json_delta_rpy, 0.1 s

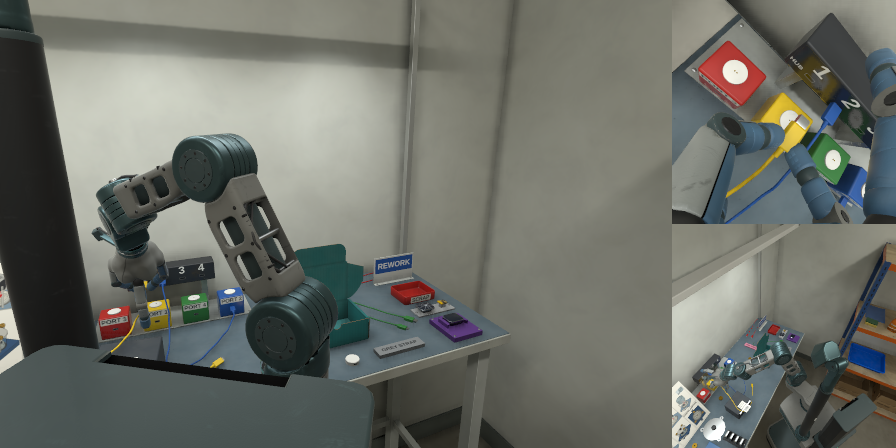R 459 496 139, 49 32 -81, 56 -83 1, 8, tips 0 -13 156, 97 0 156, 0 15 159, -97 0 155. Base. Camera -305 -121 543, 94 18 -27, 19 -98 0

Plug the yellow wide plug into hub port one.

{"arm": {"position": {"x": 7.1, "y": 7.2, "z": -6.7}, "rotation": {"roll": -0.5, "pitch": 0.0, "yaw": -0.4}, "grip": 0.00, "thumb": {"thumb_x": 0.0, "thumb_y": 0.4, "thumb_z": -1.4}, "middle": {"middle_x": 0.0, "middle_y": 0.4, "middle_z": 1.5}}}
